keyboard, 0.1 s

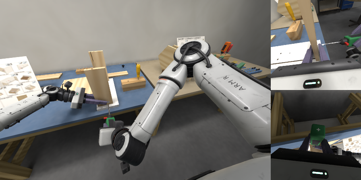R -127 433 238, -45 67 60, -89 -35 -28, 42. L -195 417 397, 84 47 26, 30 0 -95, 24. Base. Camera 469, 0 64 77, 100 0 0

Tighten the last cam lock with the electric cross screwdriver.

R> x10 L> x24
